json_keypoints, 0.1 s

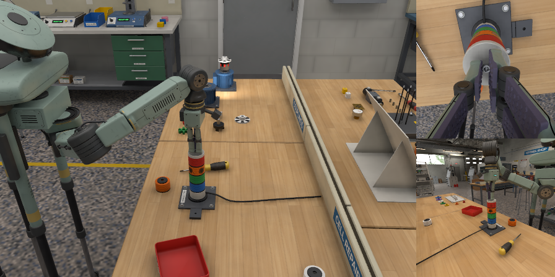R 715 -78 220, 0 0 -100, -12 -99 0, 7. Base. Camera 837 -1132 848, -7 87 -49, 100 7 -2
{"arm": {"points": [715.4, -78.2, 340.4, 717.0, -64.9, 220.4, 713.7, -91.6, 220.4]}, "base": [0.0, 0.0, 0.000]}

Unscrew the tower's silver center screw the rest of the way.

{"arm": {"points": [715.4, -79.3, 340.4, 711.9, -69.9, 220.4, 719.0, -88.7, 220.4]}, "base": [0.1, -0.1, 0.000]}
